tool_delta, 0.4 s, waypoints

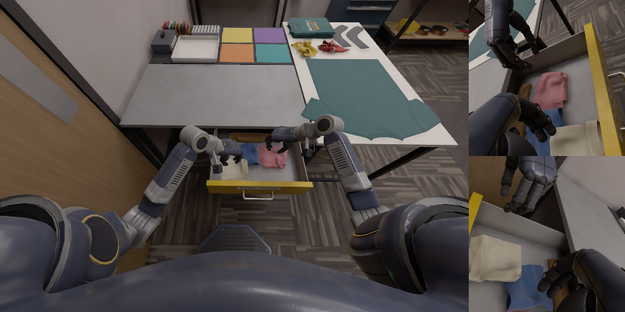R 175 591 373, -6 100 2, -89 -6 45, 27, tips 15 26 124, 23 68 126, 6 68 125, -10 40 66, -22 39 59. L -14 595 313, -3 100 -1, -90 -3 -43, 27, tips 15 -26 124, 23 -68 126, 6 -68 126, -10 -40 66, -22 -39 60. Base. Head 0 60. Camera 1430, 0 87 50, 100 0 0

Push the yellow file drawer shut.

R507449463506498528501t500500500i500500500m500500500r500500500l500500500 L482555465504502472501m500500500r500500500l500500500 B500500500 E501500
